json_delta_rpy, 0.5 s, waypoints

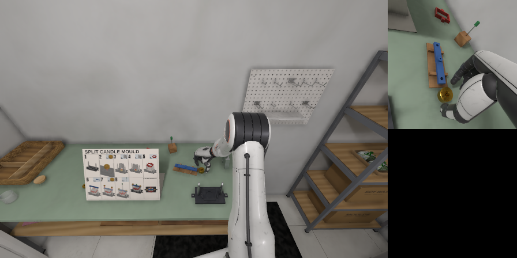R 659 -71 42, -1 -1 -100, 88 48 -1, 36, tips 21 27 176, 21 106 178, 9 62 106, -14 57 93, -30 56 85. Base. Head -13 37. Camera 8 136 856, 79 -19 -59, -23 -97 0

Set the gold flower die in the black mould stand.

{"arm": {"position": {"x": 1.8, "y": 1.4, "z": -15.8}, "rotation": {"roll": 0.3, "pitch": -0.7, "yaw": -0.5}, "thumb": {"thumb_x": -0.1, "thumb_y": -0.3, "thumb_z": 0.0}, "index": {"index_x": -0.1, "index_y": 0.3, "index_z": 0.0}, "middle": {"middle_x": 0.0, "middle_y": 0.1, "middle_z": -0.5}, "ring": {"ring_x": -0.1, "ring_y": 0.1, "ring_z": -0.2}, "little": {"little_x": 0.5, "little_y": 0.2, "little_z": -0.7}}, "base": {"forward": -0.1, "left": 0.0, "turn_left": 0.0}}
